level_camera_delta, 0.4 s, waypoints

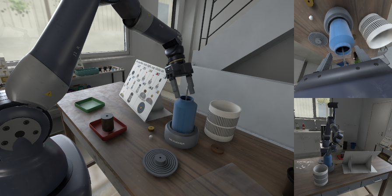R 161 219 559, 26 88 -40, 83 0 56, 75. Base. Camera 438, 1 40 92, 100 -3 0

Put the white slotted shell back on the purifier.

R497474523504521502455 B500500500
